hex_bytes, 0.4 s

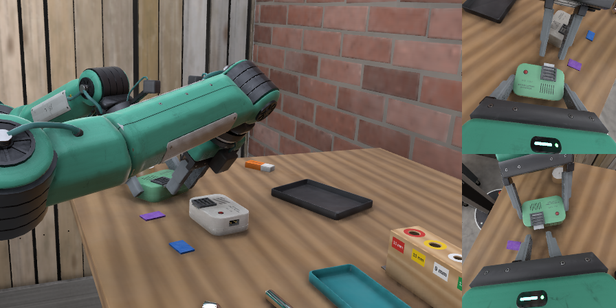R -70 281 833, -48 81 35, 60 1 80, 30. L -118 299 890, 54 74 -41, -60 1 -80, 96. Camera 1171, 1 26 96, 100 -4 0

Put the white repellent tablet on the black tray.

7FF801814800800800BA0801801801800800800389
